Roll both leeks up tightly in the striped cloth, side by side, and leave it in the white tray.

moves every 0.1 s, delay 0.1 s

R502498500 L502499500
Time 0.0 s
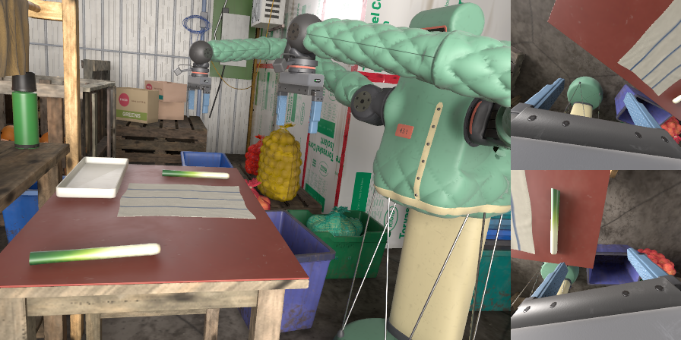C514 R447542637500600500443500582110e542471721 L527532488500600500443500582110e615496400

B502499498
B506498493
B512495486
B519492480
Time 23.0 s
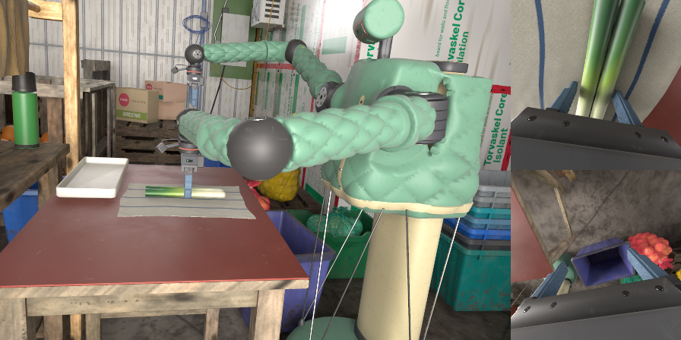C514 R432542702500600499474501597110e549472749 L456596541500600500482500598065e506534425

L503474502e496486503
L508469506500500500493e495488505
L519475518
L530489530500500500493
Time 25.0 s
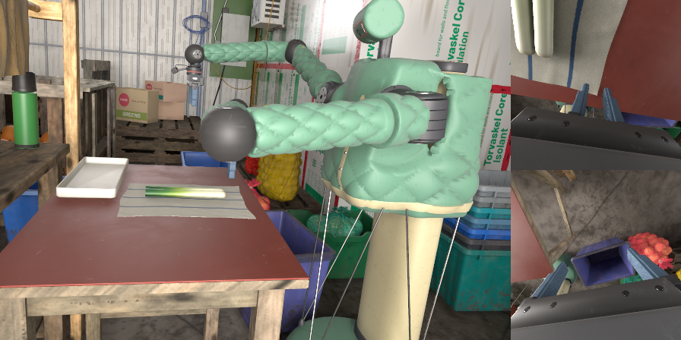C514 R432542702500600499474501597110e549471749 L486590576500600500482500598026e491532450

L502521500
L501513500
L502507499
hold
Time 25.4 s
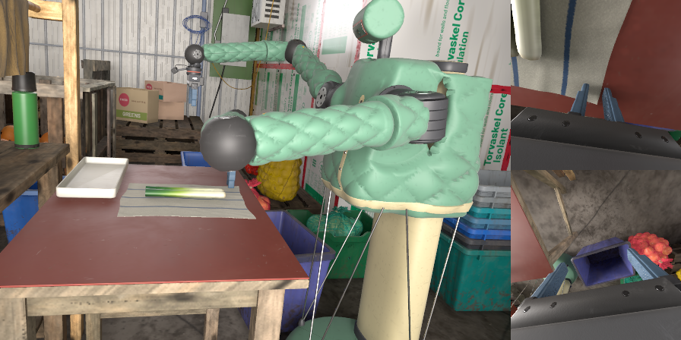C514 R432542702500600499474501597110e549471749 L487598576500600500482500598026e491537450

hold
hold
L501500499
L501502499
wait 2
L501501498500500500494
L501501497500500500487
L502501495
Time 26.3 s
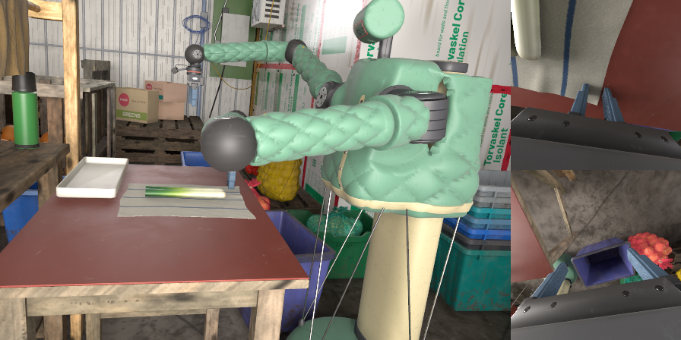C514 R432542702500600499474501597110e549471749 L487598576500600500482500598026e491538450

L502501495500500500490
L502501496
L502501496
L502501497501500500495
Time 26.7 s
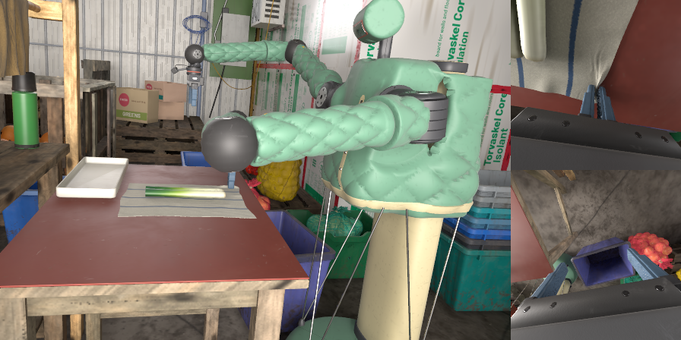C514 R432542702500600499474501597110e549471749 L487598574500600500482500598007e492537449

hold
L501500499500500500500
L501496497
L502490494e500491498
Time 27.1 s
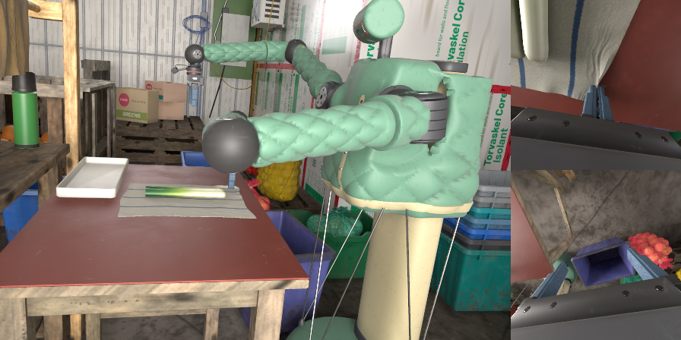C514 R432542702500600499474501597110e549471749 L487598574500600500482500598002e492538448

L504478488e503486490
L505469481e506482485
L506467471
L508471463
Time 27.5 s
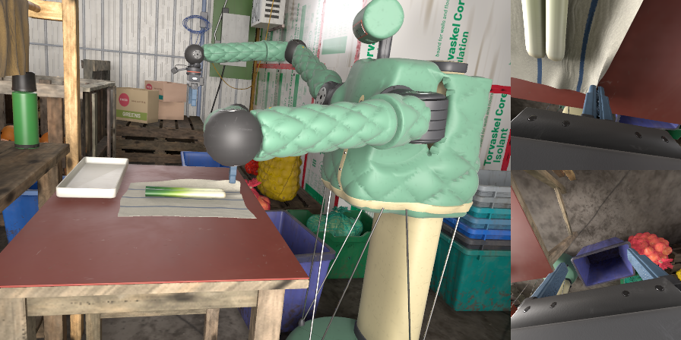C514 R432542702500600499474501597110e549471749 L488591569500600500482500598002e494532443

L509481457
L509495456
L507507461
L506516467
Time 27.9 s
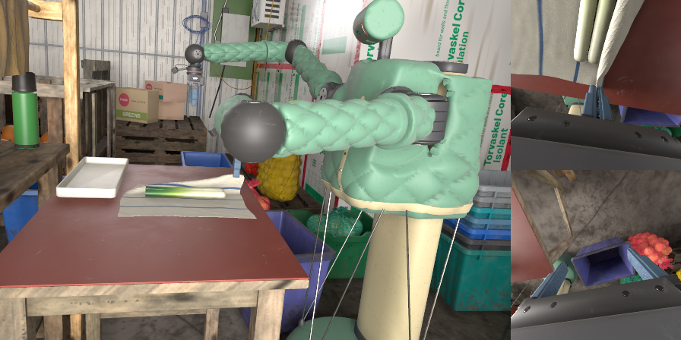C514 R432542702500600499474501597110e549472749 L492583552500600500482500598002e504527427

L505522473
L504523478
L504519483
L504512489500500500518
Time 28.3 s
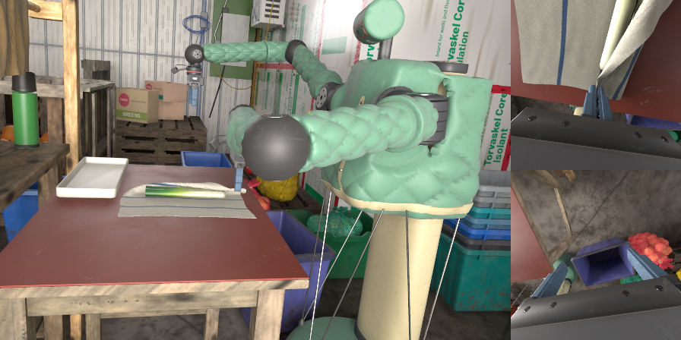C514 R432542702500600499474501597110e549472749 L494592541500600500482500598002e514532416

L502505494
hold
hold
L501498500
